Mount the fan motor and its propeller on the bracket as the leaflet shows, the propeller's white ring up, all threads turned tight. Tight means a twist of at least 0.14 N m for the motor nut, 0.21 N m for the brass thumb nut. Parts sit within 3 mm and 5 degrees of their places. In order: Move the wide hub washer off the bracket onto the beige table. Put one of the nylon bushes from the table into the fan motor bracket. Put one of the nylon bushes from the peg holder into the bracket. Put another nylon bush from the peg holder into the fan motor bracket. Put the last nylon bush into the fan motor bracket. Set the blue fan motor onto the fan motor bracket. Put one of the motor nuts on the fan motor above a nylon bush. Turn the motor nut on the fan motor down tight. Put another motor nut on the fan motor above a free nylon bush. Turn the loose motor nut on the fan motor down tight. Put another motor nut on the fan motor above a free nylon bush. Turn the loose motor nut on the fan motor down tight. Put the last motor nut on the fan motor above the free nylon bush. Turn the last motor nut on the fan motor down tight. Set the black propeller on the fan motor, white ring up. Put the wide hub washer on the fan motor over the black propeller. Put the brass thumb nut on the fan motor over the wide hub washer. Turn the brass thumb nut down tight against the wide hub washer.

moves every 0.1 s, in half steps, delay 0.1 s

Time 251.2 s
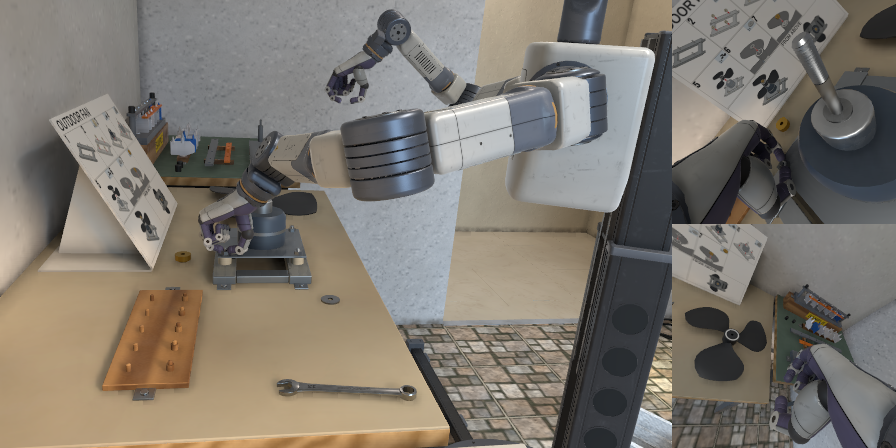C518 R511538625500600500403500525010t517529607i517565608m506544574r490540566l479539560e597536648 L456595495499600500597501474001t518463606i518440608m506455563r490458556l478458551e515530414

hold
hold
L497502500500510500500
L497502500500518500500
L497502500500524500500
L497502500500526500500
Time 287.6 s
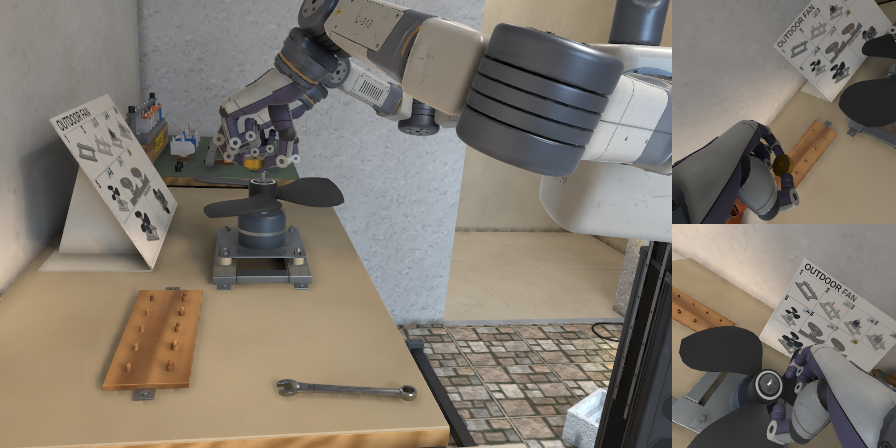C518 R474558521502599486401500489024t516520607i517573608m506543568r490541560l478541554e554535586 L474542442501600500598499480012t517473607i518435608m506455563r489457556l478458551e535507363

R551466593506512500500m500501504l501499504 L492516609
R551466593508512500500l501499503 L491516608501498501500t499497498i501506497
R551466593508512500500l500500502 L491516608e452496591
R551466593508512500500r500500501 L492518609500498500500e456492598
R551466593508512500500 L492516609499498501500e462496601
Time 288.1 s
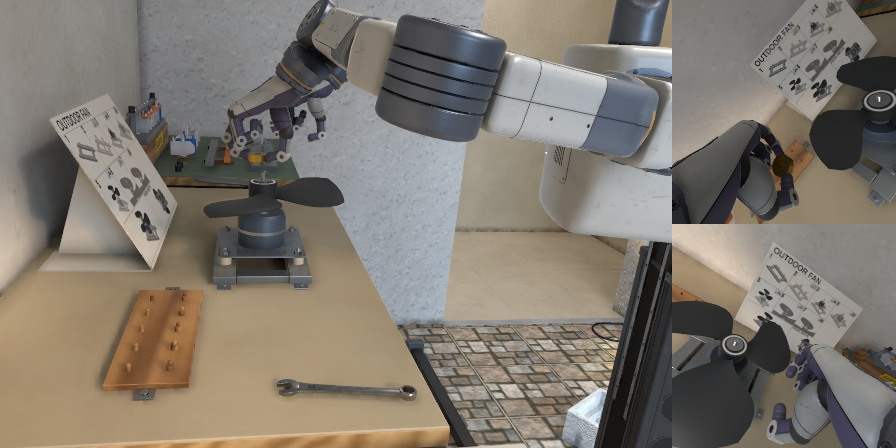C518 R486549543501600492400501498024t517520606i516573608m506544574r490540566l479539559e569530600 L472546469500600500598500481012t517472606i518435608m506455563r489457556l478458551e521506384

R549468591507512498500 L492516609e468500603
R546470586506510500500 L492516607501498501500e475504602
R540474575506508500500 L492516604e482504600
R535478562506508500500 L493516599e487506597
R526482546504506498500 L493512585500498500500
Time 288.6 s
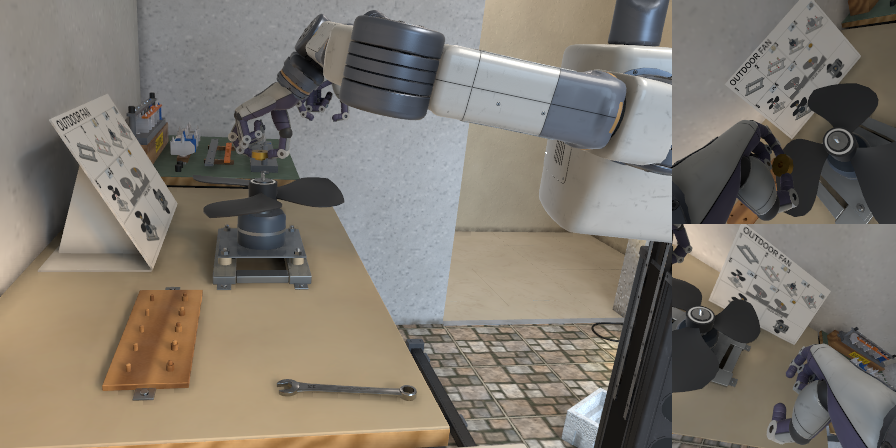C518 R498542565500600498400500508024t516520606i516573608m506544574r490540566l478539560e585525610 L471551496500600500598500483012t517472606i518435608m506455563r489457556l478458551e513505410

R517486532503504500500 L493510570
R509494517 L495508553
R503498506 L497504536
L498500520
L499500507
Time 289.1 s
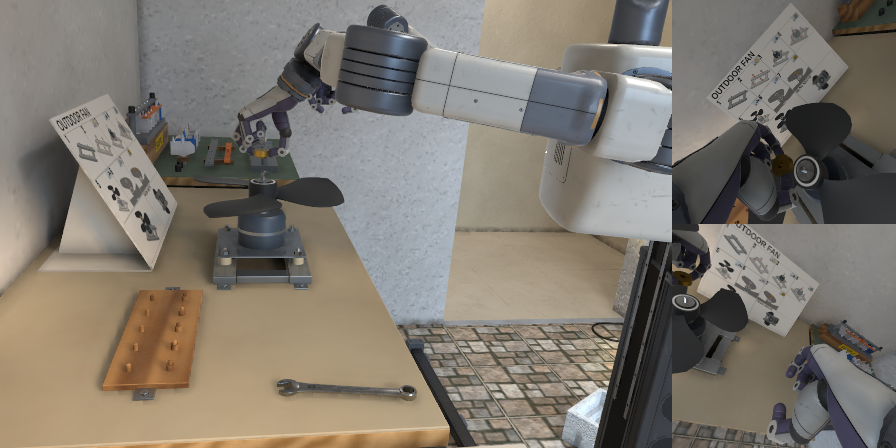C518 R502539573500600500401500511024t517520606i516573608m506544574r490540566l478539560e591523612 L470553513501600500599499484012t517472606i518435608m506455563r489457556l478458551e513507427

hold
hold
L501516501
L504532504
L504540504
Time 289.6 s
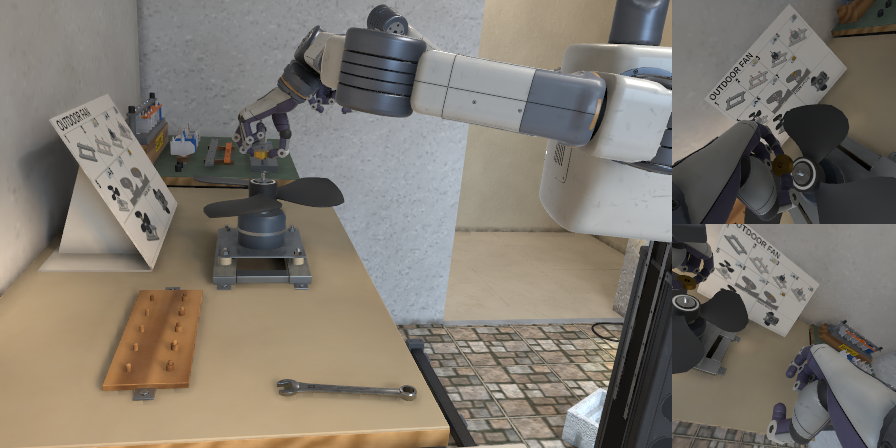C518 R502539573500600500401500511024t516520606i516573608m506544574r490540566l478539560e591523612 L470556514500600500599500484012t517472606i518435608m506455563r489457556l478458551e513509428

L501532501
L500518500
hold
hold
hold
hold
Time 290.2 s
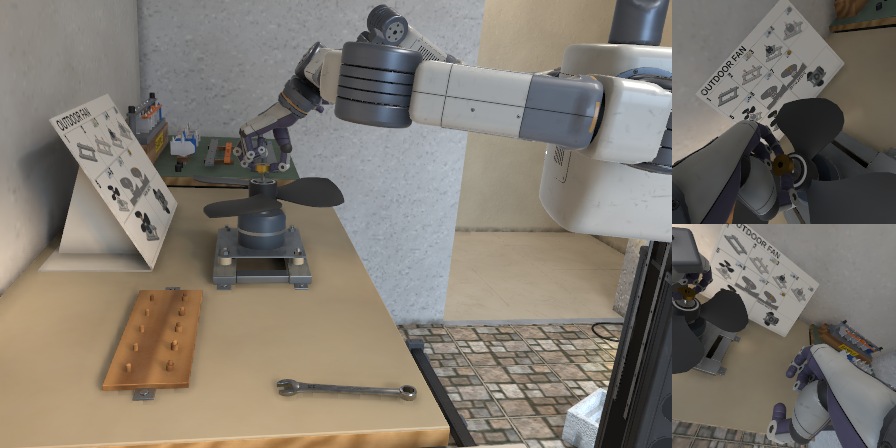C518 R502539573500600500401500511024t516520606i516573608m506544574r490540566l478539560e591523612 L470560514500600500599500484012t517472606i518435608m506455563r489457556l478458551e513511428

hold
L500502500
L500506500
L500510500e500496503
L500510500e500496503
L499510501
L501510501
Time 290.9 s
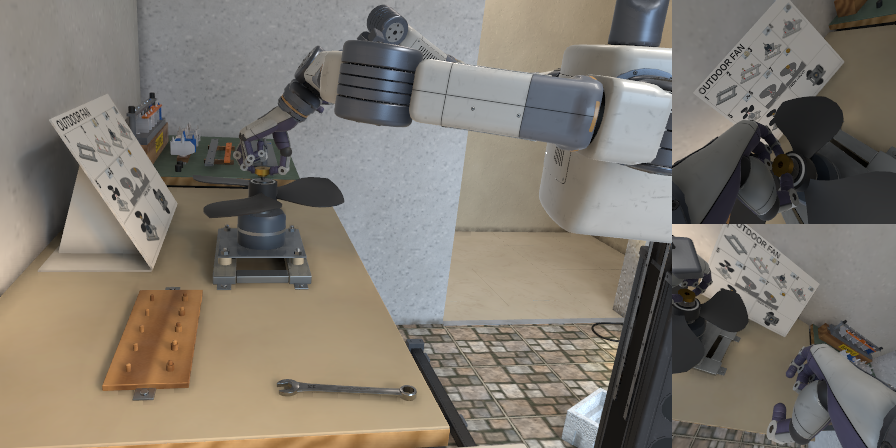C518 R502539573500600500401500511024t517520606i516573608m506544574r490540566l478539560e591523612 L470562514500600500599500484012t517472606i518435608m506455563r489457556l478458551e513511428

L500508500
L500500500
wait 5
Lt500498499i501505498
Lt500499500i500502500
Lt500501500i500499500
L499500501t500503500i500497500
Lt499505500i499495500
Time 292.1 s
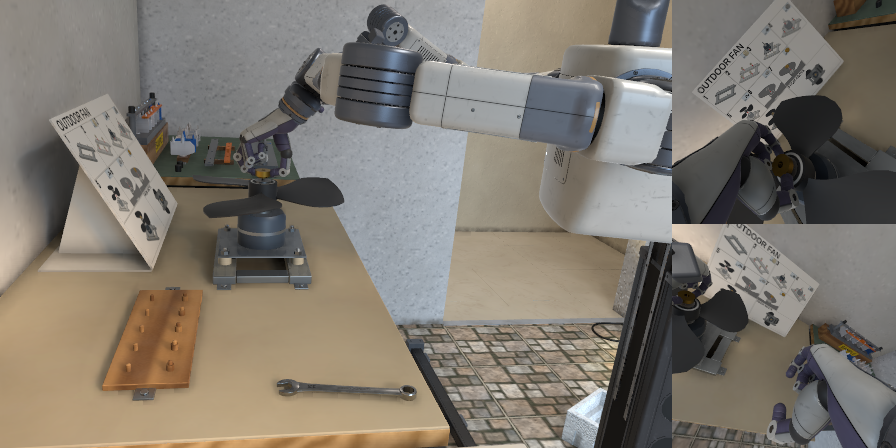C518 R502539572500600500401500511024t517520606i516573608m506544574r490540566l478539560e591523612 L470563514500600500599500484015t517474607i518433608m506455563r489457556l478458551e513512428

Lt499506500i499494500m500501505r500501502l500500502
Lt500504500i499496500m500501506r500502506l500501503
Lt501501500m500500507r500501505l501503504
L500500497m500500506r500501503l501502505
L499502483500500506500t500499500m500500505r501502504l500500503
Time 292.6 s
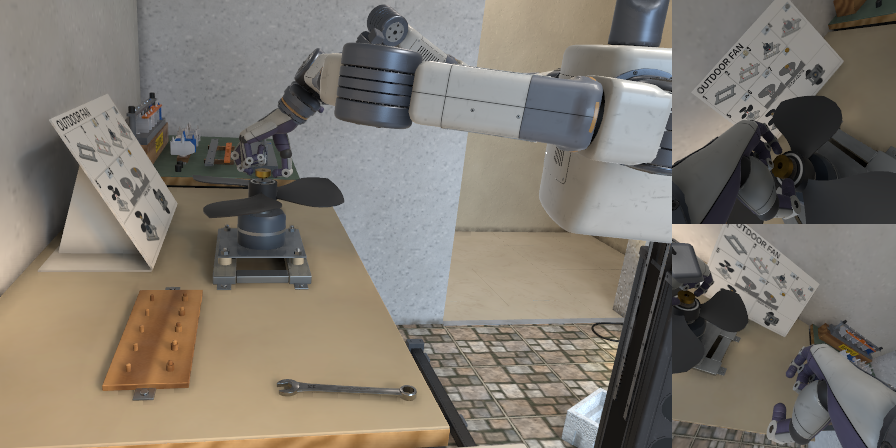C518 R502539573500600500401500511024t517520606i516573608m506544574r490540566l478539560e591523612 L470563514500600500599500484022t517479607i517428608m506456569r490459561l478460555e513512428

L498504466500500508500m500500504l500500503
L520502467500500508500
L542500481r500500502l501501502
L530500503r499499502
L498500520
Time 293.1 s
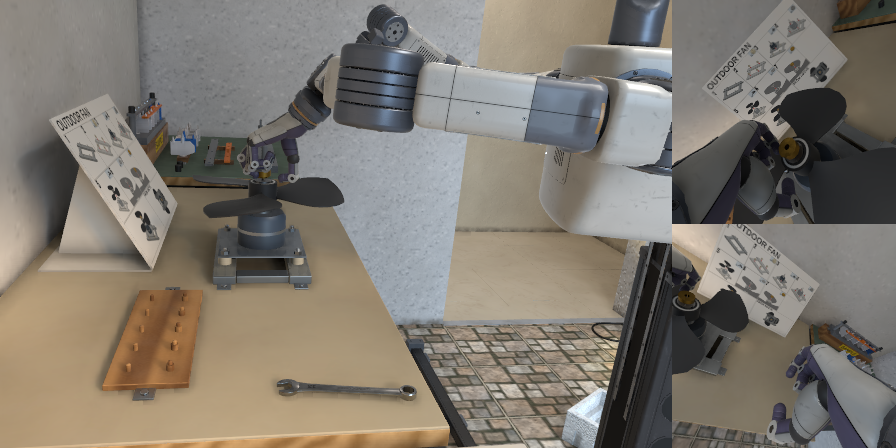C518 R502539572500600500401500511024t517520606i516573608m506544574r490540566l478539560e591523612 L475563509495600500599505484022t516478607i516427608m506456574r490461565l479461559e512512421

L486500533r500499501
L493500540i500502500
L506500538
L516500533i501504499e503494530
L522500526
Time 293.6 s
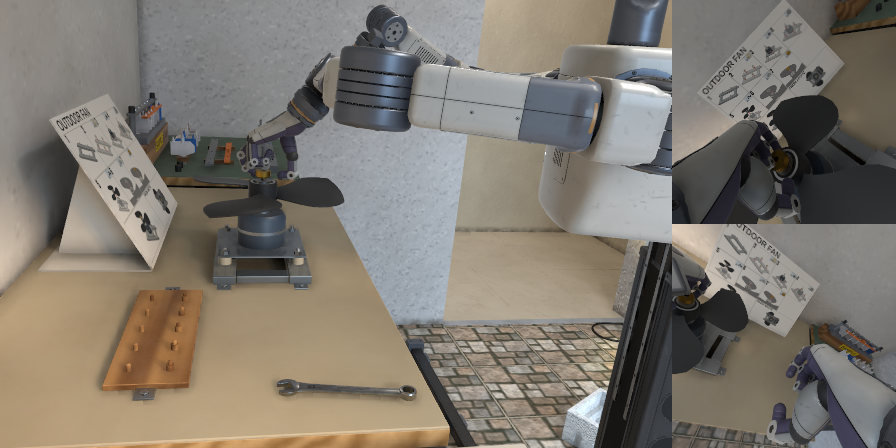C518 R502539573500600500401500511024t517520606i516573608m506544574r490540566l478539560e591523612 L473564516496600500599504484023t516478607i516425609m506456574r490460566l479461559e513512429

L521500519i501505498
L491500519i500505498
L456500522
L435500511i500499501
L442502496
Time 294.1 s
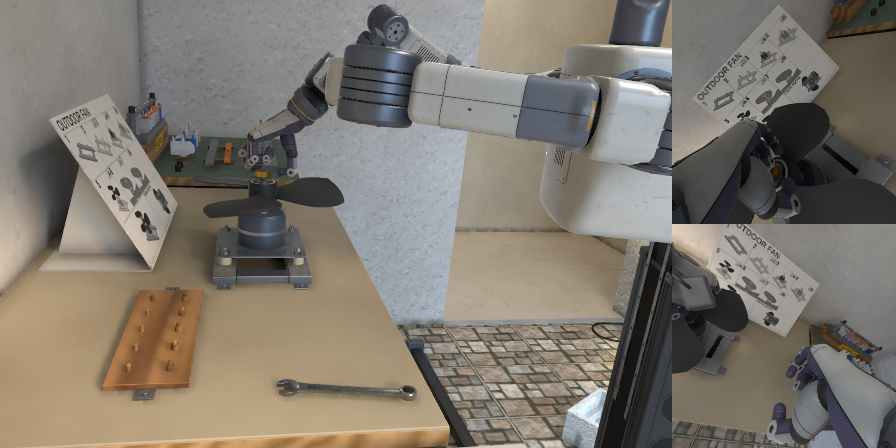C518 R502539573500600500401500511024t517520606i516573608m506544574r490540566l478539560e591523612 L469564521496600500599504483020t516478607i517430607m506456574r490460566l479461559e513513435

L474500481
L507500477i500499500
L516500468e496492466
L507500463e496490466
L493500461t496500499
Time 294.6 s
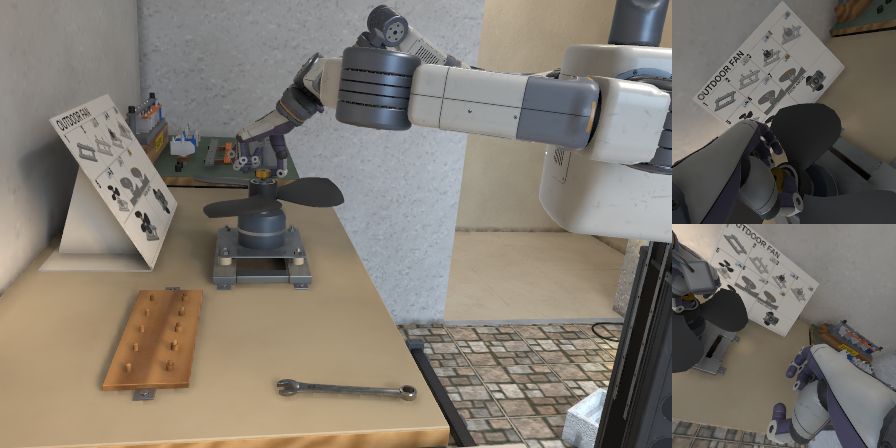C518 R502539573500600500401500511024t517520606i516573608m506544574r490540566l478539560e591523612 L468564516495600500598505483022t520480607i517428608m506456574r490460566l479461559e513512430

L484500464t495499499
L473502470t494497498
L472502477t495496498
L503502481t498496498
L544500481
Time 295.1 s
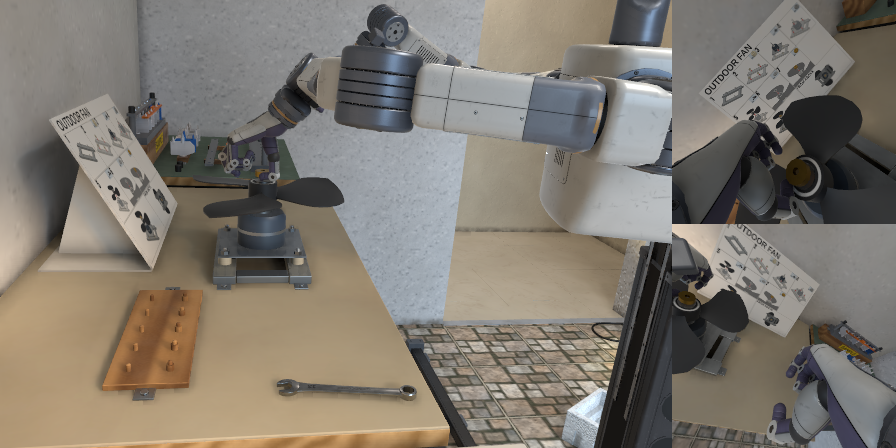C518 R502539572500600500401500511024t516520606i516573608m506544574r490540566l478539560e591523612 L465564510496600500599504484021t514478606i517428608m506456574r490460566l479461559e512512424

L565498491t502500500
L558498504
L525500517t502501501e501494514
L493502523e501496523
L484502532e501498531
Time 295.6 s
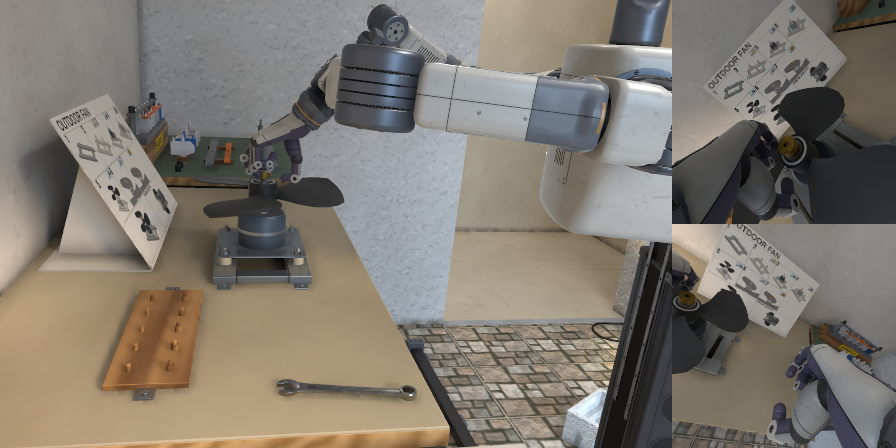C518 R502539572500600500401500511024t517520606i516573608m506544574r490540566l478539560e591523612 L473563510495600500599505484021t516478606i516427608m506456574r490460566l479461559e512511423

L495502538e502502537
L509500538i500502500e502500537
L516500533
L521500525i501505499
L518500516
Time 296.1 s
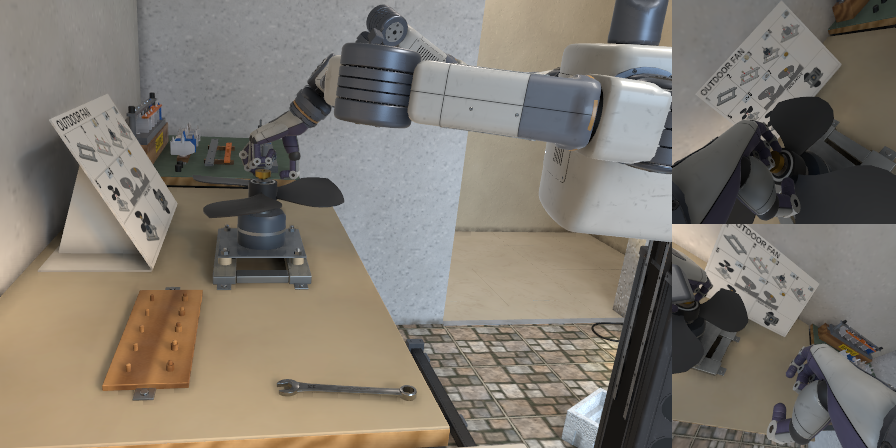C518 R502539573500600500401500511024t516520606i516573608m506544574r490540566l478539560e591523612 L474564517496600500599504484022t516478606i516425609m506456574r490460566l479461559e513512430

L491500510i501505498
L456500503
L458502486i499499500
L482502470
L502500472
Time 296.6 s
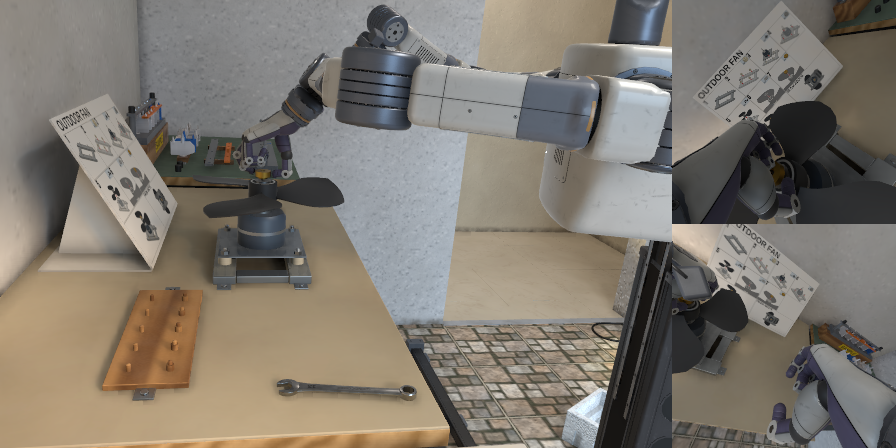C518 R502539573500600500401500511024t516520606i516573608m506544574r490540566l478539560e591523612 L470564516496600500599504484020t516478607i517429607m506456574r490460566l479461559e513513429

hold
Li500499500
hold
hold
hold
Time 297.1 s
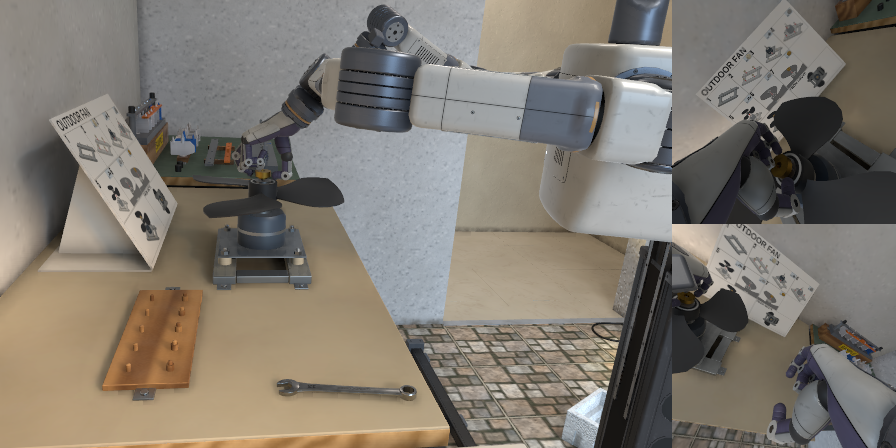C518 R502539573500600500401500511024t516520606i516573608m506544574r490540566l478539560e591523612 L470564515496600500599504484021t516478606i517428607m506456574r490460566l479461559e513513428

L499498480501500499500e499496480
L500500465e498494463
L520500464e498492463
L542500481
L529500504
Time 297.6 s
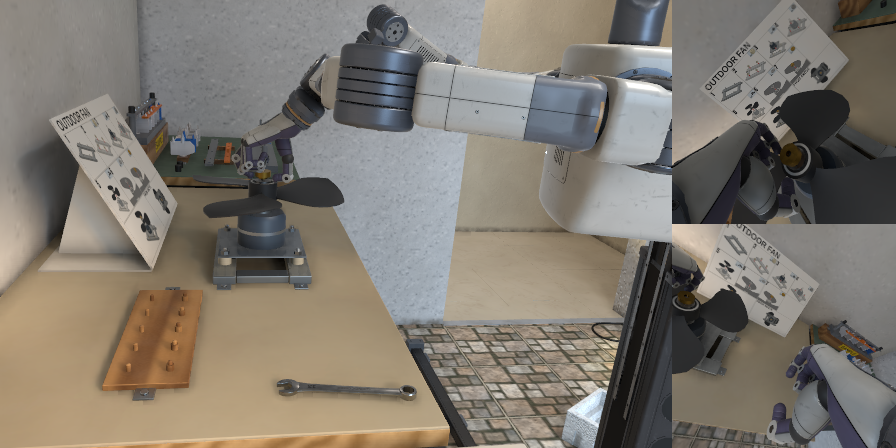C518 R502539572500600500401500511024t517520606i516573608m506544574r490540566l478539560e591523612 L474564509496600501599504484021t516478606i517428607m506456574r490460566l479461559e512511421

L497500521
L486500533i500502500
L495500538
L509500538
L517500535i500504499
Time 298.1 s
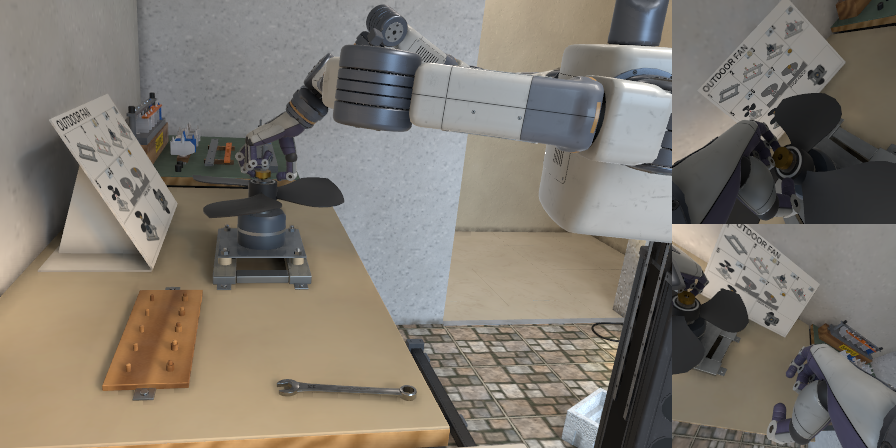C518 R502539572500600500401500511024t517520606i516573608m506544574r490540566l478539560e591523612 L473564515496600501599504484023t516478606i516425609m506456574r490460566l479461559e513512427

L522500526i501505499
L518500516i501506498
L488502516
L454502520
L435502511i500499501e504498525
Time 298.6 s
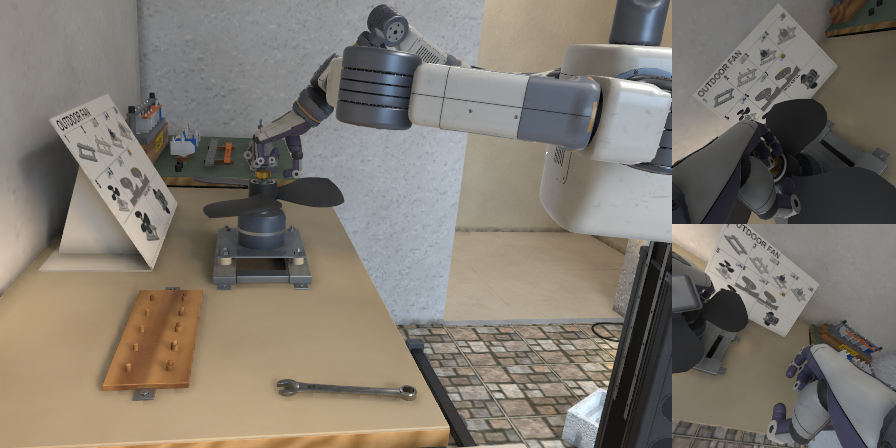C518 R502539572500600500401500511024t517520606i516573608m506544574r490540566l478539560e591523612 L474564519496600501599504484020t516478607i517430607m506456574r490460566l479461559e513513431

L442500496i499498501e502496507
L476498481
L510498474i500499500
L516500468i500499500
L507500463
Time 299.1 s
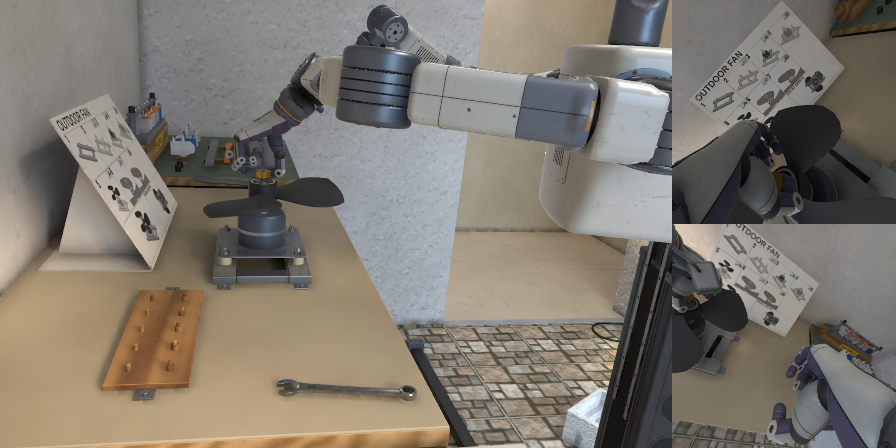C518 R502539573500600500401500511024t516520606i516573608m506544574r490540566l478539560e591523612 L467564518496600501599504483020t520478607i517429608m506456574r490460566l479461559e513512432

L491500462t496500499
L481502464t495499499
L475502471t494497498
L475502477t495496498
L506502481t498496498
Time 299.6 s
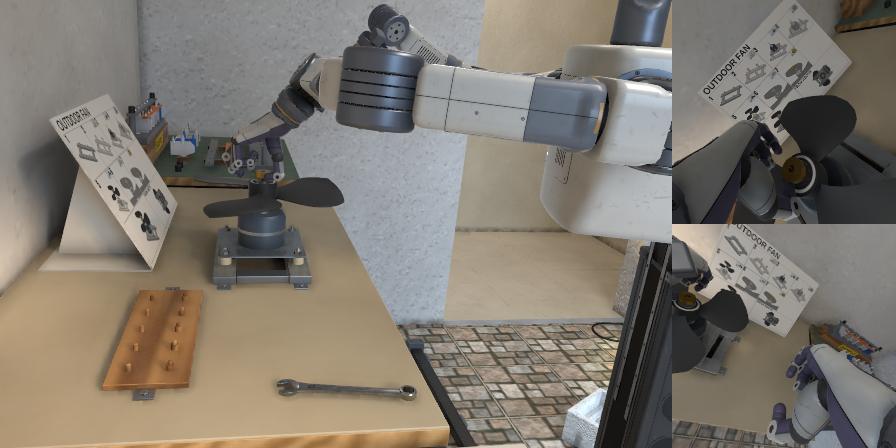C518 R502539572500600500401500511024t516520606i516573608m506544574r490540566l478539560e591523612 L465564510496600501599504484022t514479606i517428608m506456574r490460566l479461559e512513425

L544500481t500498499
L568498491t502500500e500490476
L560498506t503501501
L524502519
L488502525
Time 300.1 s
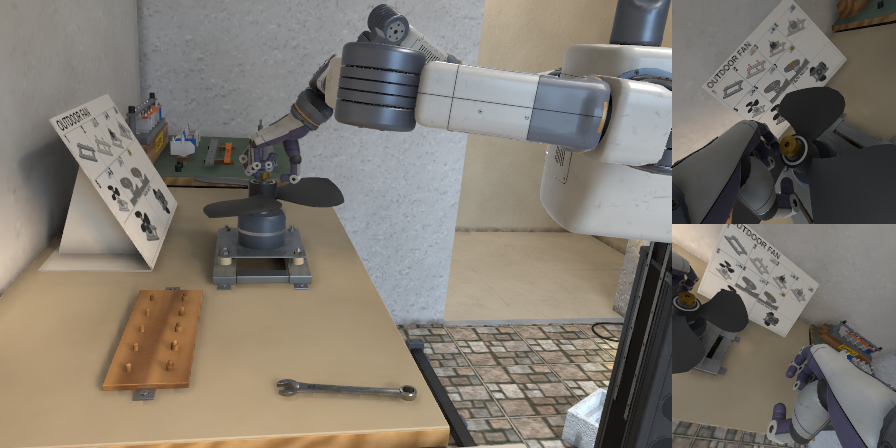C518 R502539572500600500401500511024t516520606i516573608m506544574r490540566l478539560e591523612 L475564509496600501599504484021t516478606i516427608m506456574r490460566l479461559e512512422

L483502533
L495502538i500502500
L509500538
L517500532i501504499
L522500523
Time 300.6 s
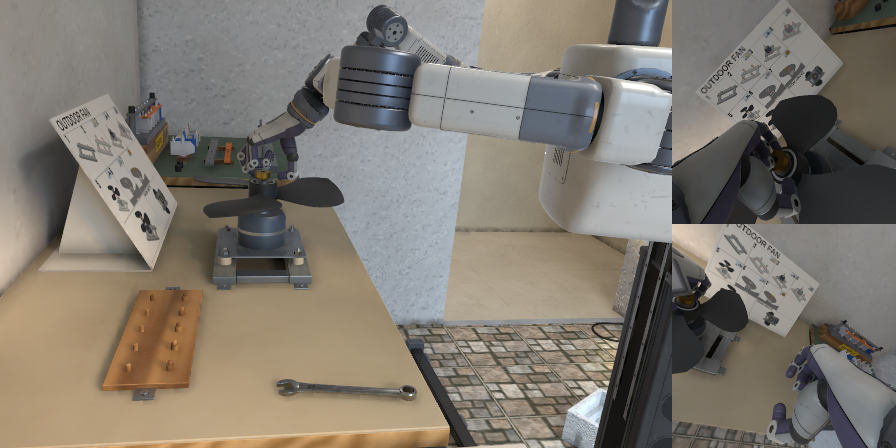C518 R502539573500600500401500511024t517520606i516573608m506544574r490540566l478539560e591523612 L473564516496600501599504484023t517478606i516425609m506456574r490460566l479461559e513512427

L518500516i501505498
L486500509
L456500501i500503499
L460502485i500499500e500496492
L486502471i500498501
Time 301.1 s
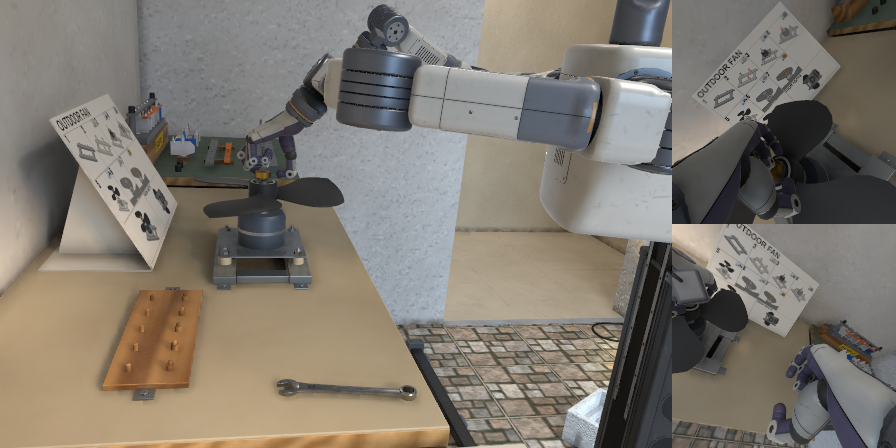C518 R502539573500600500401500511024t517520606i516573608m506544574r490540566l478539560e591523612 L471564518496600501599504484020t517478606i517430607m506456574r490460566l479461559e513513431

L502500474
L504498487
hold
hold
hold
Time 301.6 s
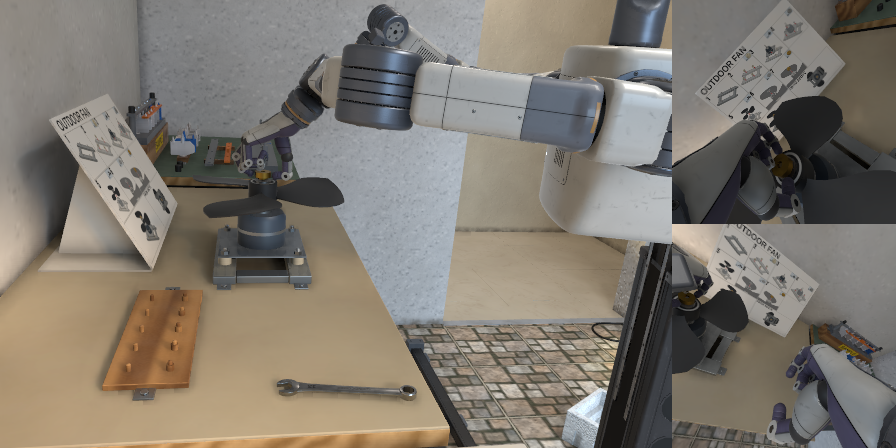C518 R502539573500600500401500511024t516520606i516573608m506544574r490540566l478539560e591524612 L470564514496600501599504484021t517478606i517428608m506456574r490460566l479461559e513512427

hold
L499500480
L500500465
L521500465
L542500481
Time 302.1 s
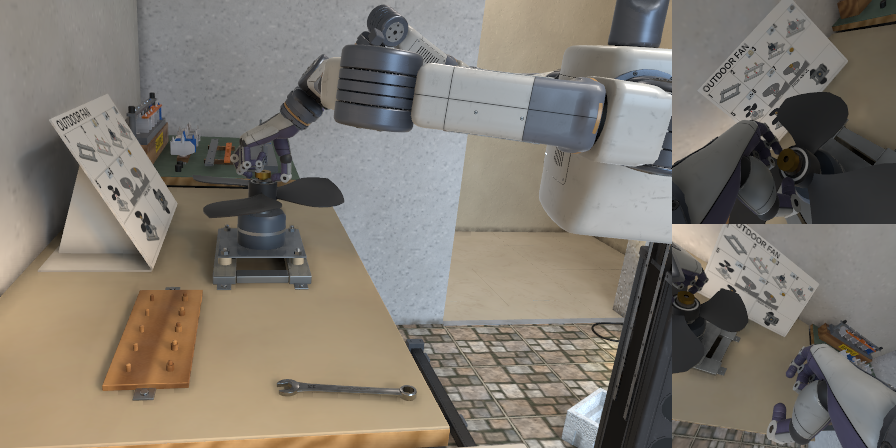C518 R502539573500600500401500511024t516520606i516573608m506544574r490540566l478539560e591524612 L470564510496600501599504484021t517478606i517428608m506456574r490460566l479461559e512512424

L529500504
L497500521
L486500536
L495500541
L507500539
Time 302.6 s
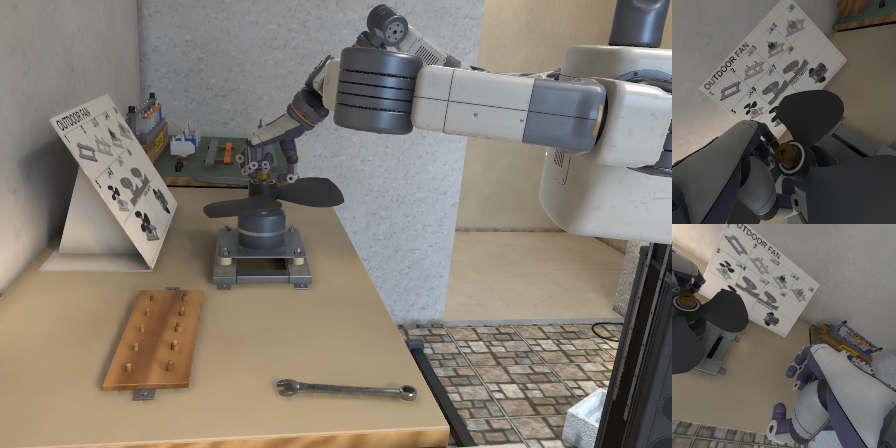C518 R502539572500600500401500511024t517520606i516573608m506544574r490540566l478539560e591524612 L472564512496600501599504484022t517478606i516425608m506456574r490460566l479461559e512513424

L516500533i501504499e503494530
L522498523i501505498
L518498516i501506498
L487500518i500505498
L453500522
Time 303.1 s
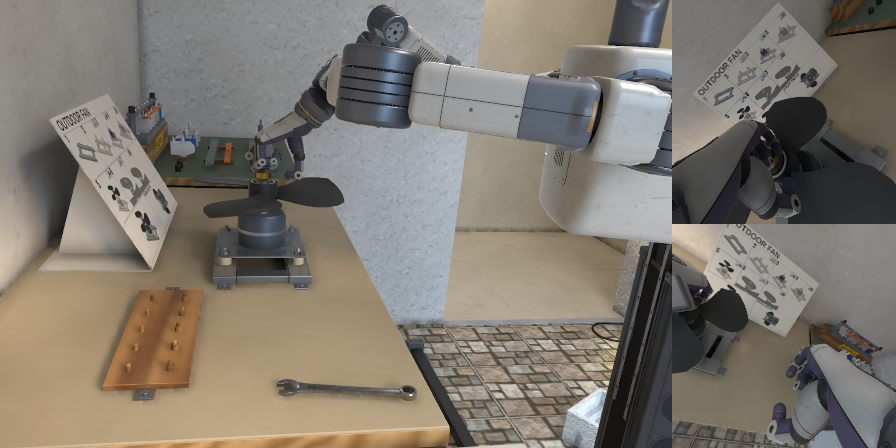C518 R502539572500600500401500511024t517520606i516573608m506544574r490540566l478539560e591523612 L475564519496600501599504484020t517478606i517430607m506456574r490460566l479461559e513512431

L435502511i500499501
L443502494i500498501
L478500480
L509498476
L516500468e496492466
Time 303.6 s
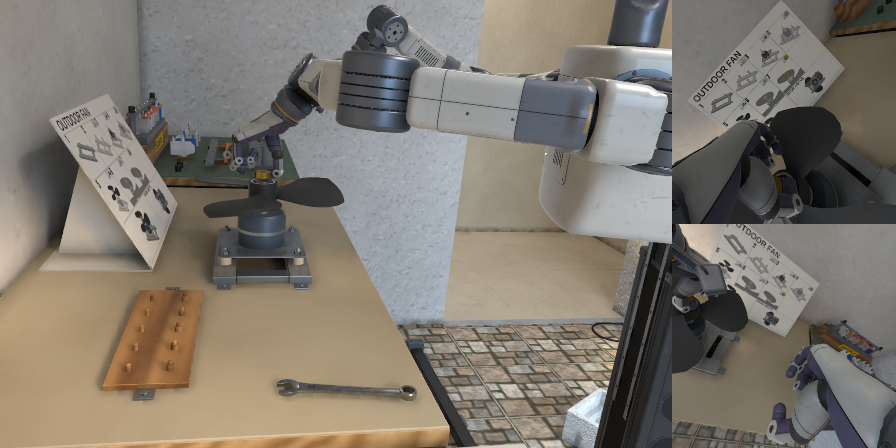C518 R502539573500600500401500511024t516520606i516573608m506544574r490540566l478539560e591524612 L466564519496600501599504483021t519478607i517429607m506456574r490460566l479461559e513514432

L505500464t496500499
L493500464
L483500465t494498499
L475502471t494497499
L475502477t495496498
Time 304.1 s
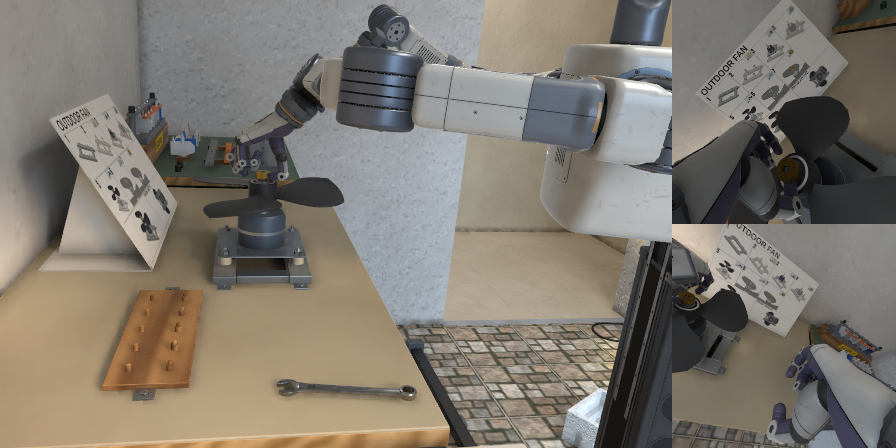C518 R503539573500600500401500511024t516520606i516573608m506544574r490540566l478539560e591523612 L467564512496600501599504483023t517481607i517429607m506456574r490460566l479461559e512513427

L506502481t498496498
L544500481t501498499
L566498490t503500500e500490476
L558496504t503501501
L524500519
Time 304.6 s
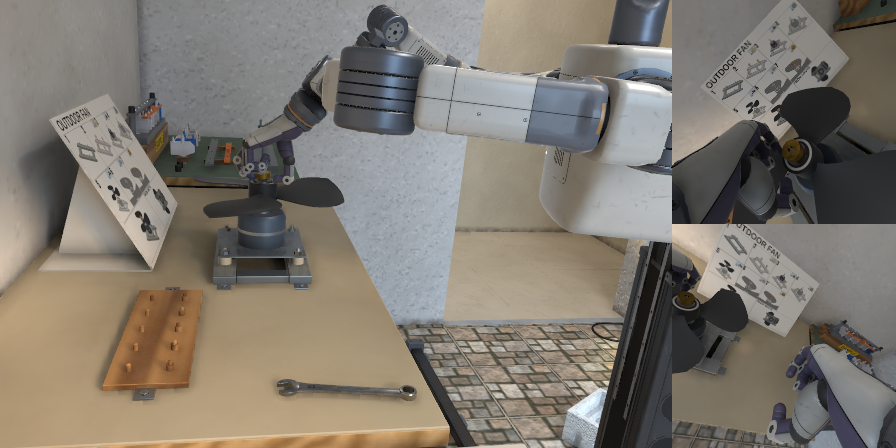C518 R503539572500600500401500511024t517520606i516573608m506544574r490540566l478539560e591523612 L474564508496600501599504484020t516477606i517429607m506456574r490460566l479461559e512512421

L490502526t501501501i500499500
L483502533
L498502538
L509500538i500502500
L516500533
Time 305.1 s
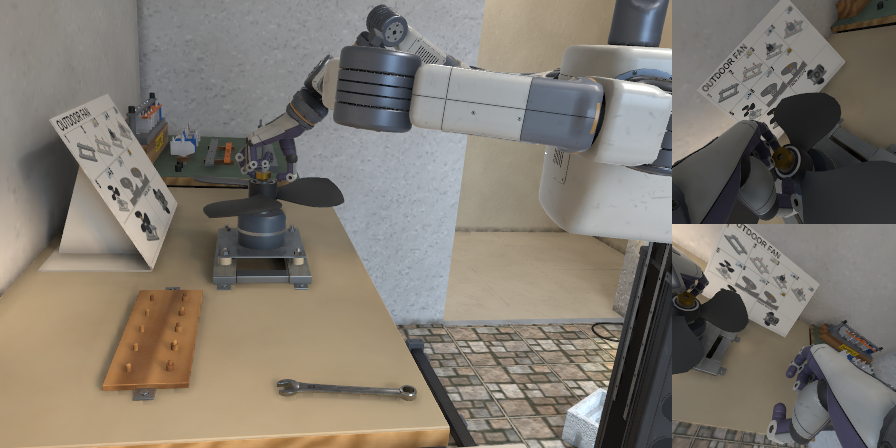C518 R502539573500600500401500511024t516520606i516573608m506544574r490540566l478539560e591523612 L473564515496600501599504484023t517478607i516424608m506456574r490460566l479461559e513512427

L521500525i501505500
L518500513i501506499
L486500506
L455500502
L458502486i500500499e500498492
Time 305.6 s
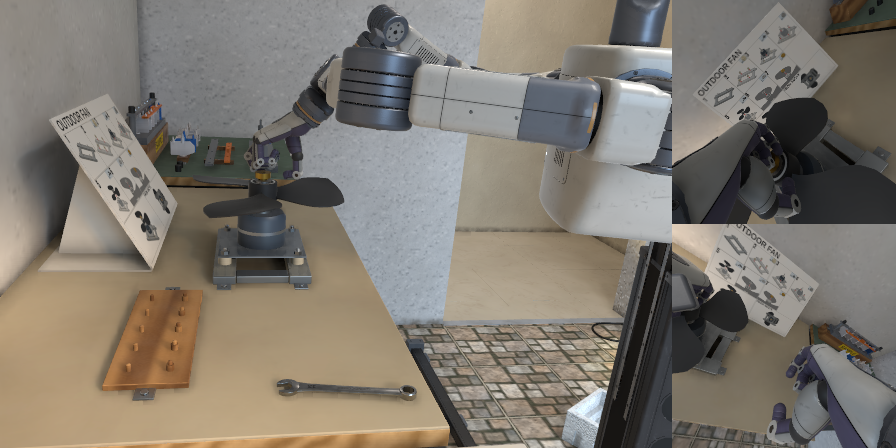C518 R502539572500600500401500511024t517520606i516573608m506544574r490540566l478539560e591523612 L472564518496600501599504484020t517478607i517430607m506456574r490460566l479461559e513513431

L485502472i500498500
L503500473
hold
hold
hold
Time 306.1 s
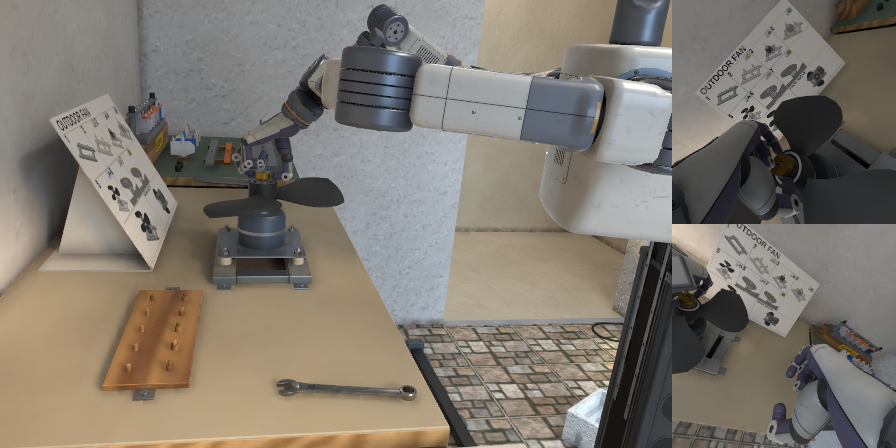C518 R502539572500600500401500511024t517520606i516573608m506544574r490540566l478539560e591523612 L470564514496600501599504484021t517478607i517428607m506456574r490460566l479461559e513513427

hold
hold
L498498482
L498500466
L521500465
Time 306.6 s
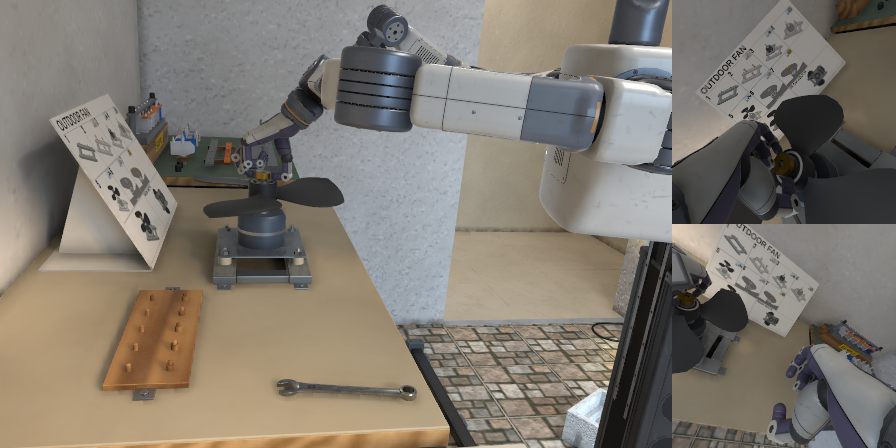C518 R502539573500600500401500511024t516520606i516573608m506544574r490540566l478539560e591523612 L470564511496600501599504484021t517478607i517428607m506456574r490460566l479461559e512513424

L543500482
L529498504
L497500521
L486502533e502494534
L495500538
